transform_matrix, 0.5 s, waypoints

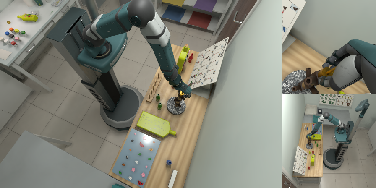R 587 32 257, -7 9 -99, 99 -10 -8, 20, tips 15 28 125, 22 62 126, 3 64 125. Base. Camera 550 -421 1163, -21 35 -91, 91 41 -6
matrix: 0.106 0.992 -0.066 0.587 0.991 -0.100 0.090 0.032 0.083 -0.075 -0.994 0.257; gripper: 0.020; thumb: 0.015 0.028 0.125; index: 0.022 0.062 0.126; middle: 0.003 0.064 0.125
base: 0.000 0.000 0.000

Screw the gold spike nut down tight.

matrix: 0.493 0.700 0.518 0.585 0.468 -0.714 0.521 0.027 0.734 -0.014 -0.679 0.258; gripper: 0.005; thumb: 0.016 0.041 0.121; index: 0.021 0.054 0.123; middle: 0.004 0.060 0.124
